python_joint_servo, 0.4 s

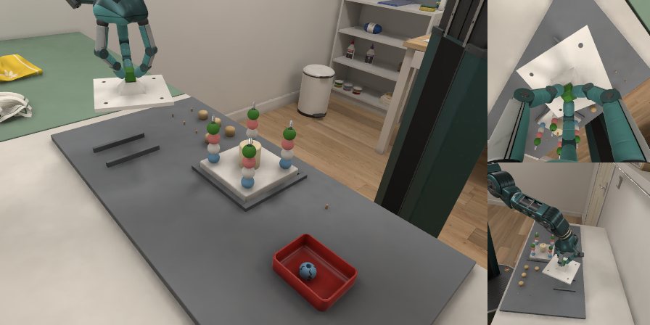R joints -13 49 38 28 -58 132, 652 176 196, 0 0 -100, -62 -78 0, 17, tips 0 -18 151, 13 7 150, -16 9 151. Torso joints 836. Base. Camera 425 835 429, -1 -83 -56, -100 -2 5
arm.servo_j([-0.225, 0.856, 0.670, 0.496, -1.004, 2.307])
arm.gripper.move(0.017)
arm.move_thumb(0.000, -0.018, 0.151)
arm.move_index(0.013, 0.007, 0.150)
arm.move_middle(-0.016, 0.009, 0.151)
torso.move(0.836)
base.move(0.000, 0.000, 0.000)

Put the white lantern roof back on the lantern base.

arm.servo_j([-0.270, 0.655, 1.139, 0.457, -1.258, 2.405])
arm.gripper.move(0.002)
arm.move_thumb(-0.001, -0.002, 0.143)
arm.move_index(0.000, 0.000, 0.143)
arm.move_middle(0.002, -0.006, 0.139)
